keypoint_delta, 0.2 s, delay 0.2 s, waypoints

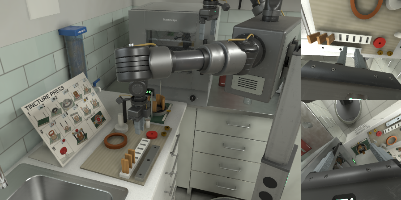R 270 264 1187, 0 100 0, -60 0 -80, 110. L -46 601 885, 0 100 0, 46 0 89, 23. Base. Camera 1650, 0 46 89, 100 0 0

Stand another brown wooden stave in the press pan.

R500500500 L471507436496500501505500498 B500500501
